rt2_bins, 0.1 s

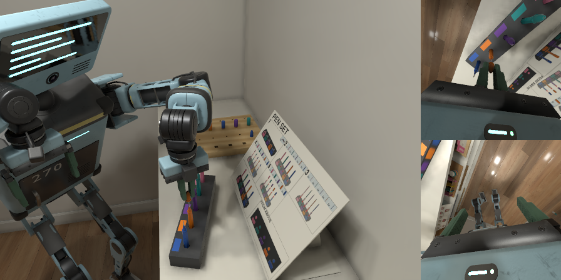R 347 -115 1065, 0 0 -100, 0 -100 0, 110. L 553 117 975, 0 0 -100, 44 90 0, 12. Base. Camera 952 -259 1489, -54 65 -54, 79 62 -4

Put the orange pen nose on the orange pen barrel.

0 128 128 128 128 128 128 0 128 128 127 128 128 128 255 128 128 128
